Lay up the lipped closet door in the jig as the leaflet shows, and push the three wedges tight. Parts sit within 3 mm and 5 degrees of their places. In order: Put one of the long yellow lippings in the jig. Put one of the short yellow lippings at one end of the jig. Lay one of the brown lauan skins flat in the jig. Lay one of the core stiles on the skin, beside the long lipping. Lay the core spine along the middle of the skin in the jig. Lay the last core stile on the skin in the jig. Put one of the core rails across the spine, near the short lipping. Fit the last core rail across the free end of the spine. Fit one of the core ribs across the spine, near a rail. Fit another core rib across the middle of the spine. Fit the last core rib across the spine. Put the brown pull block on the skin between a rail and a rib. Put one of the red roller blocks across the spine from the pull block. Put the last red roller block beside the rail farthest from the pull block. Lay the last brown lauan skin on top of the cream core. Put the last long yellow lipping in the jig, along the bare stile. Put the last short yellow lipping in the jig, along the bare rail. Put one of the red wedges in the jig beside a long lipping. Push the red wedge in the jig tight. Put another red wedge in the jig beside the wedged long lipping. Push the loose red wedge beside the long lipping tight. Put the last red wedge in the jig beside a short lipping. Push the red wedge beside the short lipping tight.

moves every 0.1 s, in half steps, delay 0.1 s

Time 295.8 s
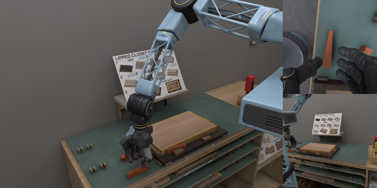C524 R491666458495600507437491577033t500471676i530527678m500527678r470527678e548511510

hold
hold
hold
hold
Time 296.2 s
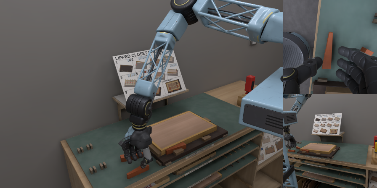C524 R490666458495600507437492577033t500471676i530527678m500527678r470527678e547511510

R504520501
R508540502
R506546502501500498500
R504536501
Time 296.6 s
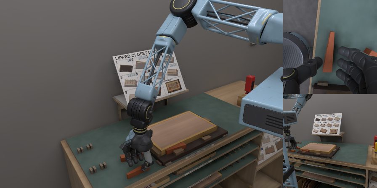C524 R491672458495600506437492577033t500471676i530527678m500527678r470527678e546515510

R502522501
R502506501
hold
Rt500501500i500499500m500499500r500498500
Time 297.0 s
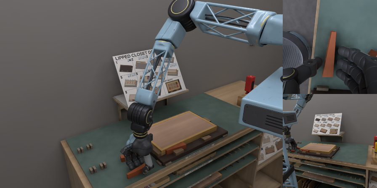C524 R492675459496600507436492577033t500471676i530527678m500527678r470527678e545519510

Rt500504500i500496500m500495500r500495500
hold
Rt500504500i500496500m500495500r500495500
Rt500504500i500496500m500495500r500495500
Rt500504500i500496500m500495500r500495500
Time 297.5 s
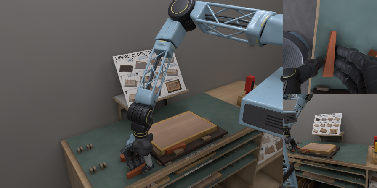C524 R492675459496600507437492577025t500474676i530523678m500522678r470522678e545519510

Rt500504500i500496500m500495500r500495500
Rt500504500i500496500m500495500r500495500
Rt500499500i500496500m500501500r500501500
Rt500501500i500501500m500499500r500499500
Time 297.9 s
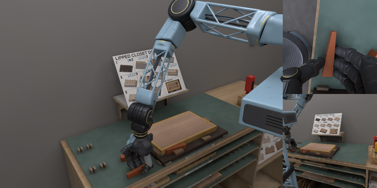C524 R492675459496600507436492577018t500477676i530519678m500518678r470518679e545518510

Rt500506498i500498499m500497499r500496499
Rt500512496i500496499m500493498r500493498
Rt500515494i500493497m500492497r500491497
Rm500492497
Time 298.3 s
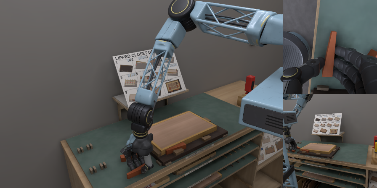C524 R492675459496600507436492577017t500478676i530518678m500518678r470517678e545518510

Rt500514495i500493497m500492497r500491497
Ri500493498
hold
R502496501e508502507
R510472503
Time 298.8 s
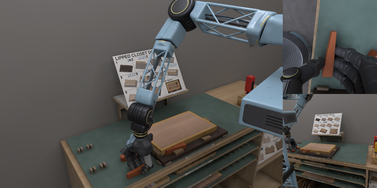C524 R492675459496600507436492577016t500478675i530518678m500517678r470517678e545519510

R522446505501502503500
R543436510505502504500
R565444515507502504500e543442516
R577452523507502504500e555450524
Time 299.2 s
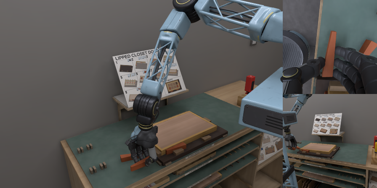C524 R498665460493599509437489577016t500478675i530518678m500517678r470517678e550510512

R582460531507502504500e561456526
R584468538507502504500e567464528
R582476544507502504500e570472529
R580484551507504504500e572478530
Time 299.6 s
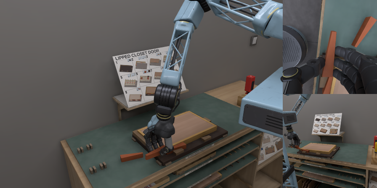C524 R515656467489598515439482577016t500478675i530518678m500517678r470517678e563500518

R576490557507504504500e573484528
R579494560509502505500e579488530
R583496563509502505500e587492531
R577498559507502504500e586494526
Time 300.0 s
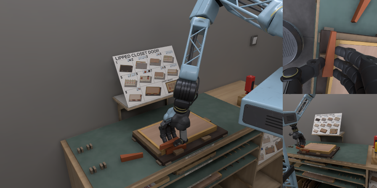C524 R532654479485597520442475577016t500478675i530518678m500517678r470517678e580496524

R572500557508502502500e581494522
R574500562508502502500e590494521
R581498567509502505500
R580500564509502505500
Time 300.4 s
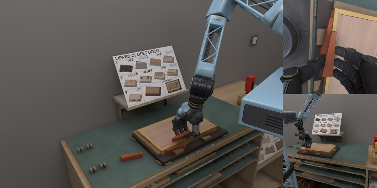C524 R546654491483595525443470577016t500478675i530518678m500517678r470517678e599495529

R574500556507502504500e594496508
R574500556507502504500e604498505
R583500561509504505500e609498500
R582500557509504505500e606496497
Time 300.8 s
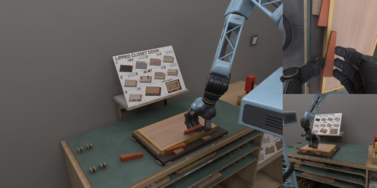C524 R565654506479593531446463576016t500478675i530518678m500517678r470517678e621494532

R579502547507502504500e602500491
R581506541509502505500
R589512538510502508500
R584520527510502508500
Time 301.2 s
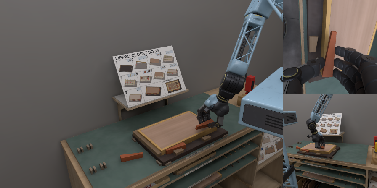C524 R582654516476590537449456574016t500478675i530518678m500517678r470517678e643494530

R575528516509504505500e601546487
R556536510507504504500
R540540507505502504500
R522528503504500501500
